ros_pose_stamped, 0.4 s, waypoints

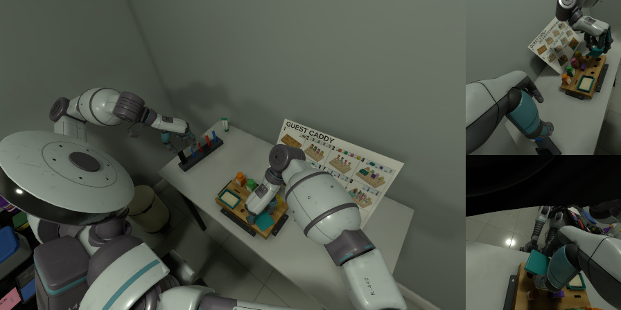R 484 -248 913, 0 -1 -100, -93 36 0, 31, tips 22 25 153, 21 97 155, 9 54 80. L 499 148 1037, 0 0 -100, -81 58 0, 35, tips 22 -20 153, 21 -96 155, 9 -54 93. Camera 221 -454 1634, 45 50 -74, 63 -76 -13
right_pose: {position: {x: 0.4841, y: -0.2482, z: 0.9131}, orientation: {x: 0.565, y: -0.825, z: 0.003, w: 0.000}}
right_gripper: {position: 0.0306}
right_thumb: {thumb_x: 0.0216, thumb_y: 0.0247, thumb_z: 0.1532}
right_index: {index_x: 0.0210, index_y: 0.0970, index_z: 0.1548}
right_middle: {middle_x: 0.0088, middle_y: 0.0543, middle_z: 0.0802}
left_pose: {position: {x: 0.4992, y: 0.1477, z: 1.0368}, orientation: {x: -0.458, y: 0.889, z: -0.001, w: 0.002}}
left_gripper: {position: 0.0348}
left_thumb: {thumb_x: 0.0218, thumb_y: -0.0198, thumb_z: 0.1530}
left_index: {index_x: 0.0214, index_y: -0.0957, index_z: 0.1546}
left_middle: {middle_x: 0.0088, middle_y: -0.0541, middle_z: 0.0929}

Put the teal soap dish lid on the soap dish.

right_pose: {position: {x: 0.4852, y: -0.1303, z: 0.8954}, orientation: {x: 0.648, y: -0.762, z: -0.002, w: 0.000}}
right_gripper: {position: 0.0162}
right_thumb: {thumb_x: 0.0227, thumb_y: 0.0463, thumb_z: 0.1490}
right_index: {index_x: 0.0236, index_y: 0.0751, index_z: 0.1517}
right_middle: {middle_x: 0.0088, middle_y: 0.0548, middle_z: 0.0795}
left_pose: {position: {x: 0.4999, y: 0.1471, z: 1.0378}, orientation: {x: -0.458, y: 0.889, z: -0.002, w: 0.003}}
left_thumb: {thumb_x: 0.0217, thumb_y: -0.0199, thumb_z: 0.1531}
left_index: {index_x: 0.0217, index_y: -0.0963, index_z: 0.1545}
left_middle: {middle_x: 0.0088, middle_y: -0.0542, middle_z: 0.0931}
